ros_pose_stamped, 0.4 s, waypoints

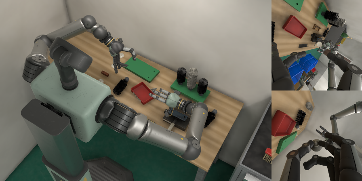R 466 -164 162, -2 100 -3, -54 1 84, 11, tips 0 -17 146, 23 31 146, 0 11 145, -23 -22 97. L 509 24 251, 4 -79 -61, 33 -57 75, 55, tips 0 37 135, 23 -103 129, 0 -36 136, -23 -103 129. Base. Camera -481 -709 1696, 48 34 -81, 55 -83 -3
right_pose: {position: {x: 0.4663, y: -0.1645, z: 0.1620}, orientation: {x: -0.211, y: 0.684, z: 0.672, w: 0.190}}
right_gripper: {position: 0.0112}
right_thumb: {thumb_x: 0.0000, thumb_y: -0.0174, thumb_z: 0.1463}
right_index: {index_x: 0.0230, index_y: 0.0306, index_z: 0.1464}
right_middle: {middle_x: 0.0000, middle_y: 0.0115, middle_z: 0.1446}
right_ring: {ring_x: -0.0230, ring_y: -0.0217, ring_z: 0.0974}
left_pose: {position: {x: 0.5089, y: 0.0237, z: 0.2513}, orientation: {x: 0.884, y: 0.160, z: -0.059, w: 0.436}}
left_gripper: {position: 0.0552}
left_thumb: {thumb_x: 0.0000, thumb_y: 0.0374, thumb_z: 0.1345}
left_index: {index_x: 0.0230, index_y: -0.1025, index_z: 0.1290}
left_middle: {middle_x: 0.0000, middle_y: -0.0355, middle_z: 0.1357}
left_ring: {ring_x: -0.0230, ring_y: -0.1025, ring_z: 0.1290}
base: {forward: 0.0000, left: 0.0000, turn_left: 0.000}

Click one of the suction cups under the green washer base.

right_pose: {position: {x: 0.4942, y: -0.0894, z: 0.1737}, orientation: {x: -0.440, y: 0.584, z: 0.616, w: 0.293}}
right_gripper: {position: 0.0000}
right_thumb: {thumb_x: 0.0000, thumb_y: -0.0106, thumb_z: 0.1443}
right_index: {index_x: 0.0230, index_y: 0.0307, index_z: 0.1464}
right_middle: {middle_x: 0.0000, middle_y: 0.0039, middle_z: 0.1414}
right_ring: {ring_x: -0.0230, ring_y: -0.0216, ring_z: 0.0979}
left_pose: {position: {x: 0.5104, y: -0.0281, z: 0.2140}, orientation: {x: 0.893, y: 0.155, z: -0.139, w: 0.398}}
left_gripper: {position: 0.0557}
left_thumb: {thumb_x: 0.0000, thumb_y: 0.0379, thumb_z: 0.1345}
left_index: {index_x: 0.0230, index_y: -0.1027, index_z: 0.1287}
left_middle: {middle_x: 0.0000, middle_y: -0.0358, middle_z: 0.1358}
left_ring: {ring_x: -0.0230, ring_y: -0.1027, ring_z: 0.1287}
